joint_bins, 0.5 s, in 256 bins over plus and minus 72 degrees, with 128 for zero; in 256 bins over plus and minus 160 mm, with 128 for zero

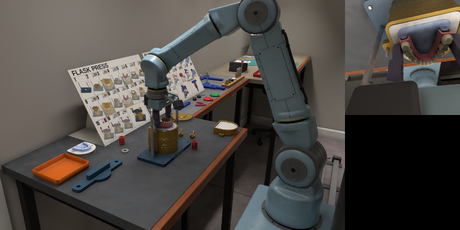R joints 7 17 14 108 -23 65 -8, 500 35 117, 0 0 -100, -1 -100 0, 59. Torso joints 423. Camera 4 786 483, 47 -81 -35, -86 -51 0

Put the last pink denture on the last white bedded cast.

128 128 128 128 128 127 128 176 128
